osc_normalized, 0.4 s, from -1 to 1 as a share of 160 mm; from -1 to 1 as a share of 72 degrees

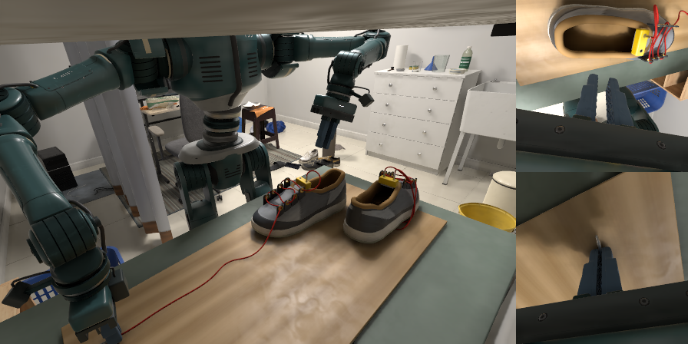R 460 -435 21, 1 1 -100, -100 3 -1, 3. L 345 147 186, 0 -35 -94, -16 -92 34, 12. Base. Camera 832 -354 447, -77 46 -45, 53 85 -6

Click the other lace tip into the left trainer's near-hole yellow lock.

[0.005, 0.000, 0.119, 0.000, 0.000, 0.000, 1.00, 0.006, 0.000, 0.000, 0.000, 0.000, 0.000, 0.77, 0.000, 0.000, 0.000]
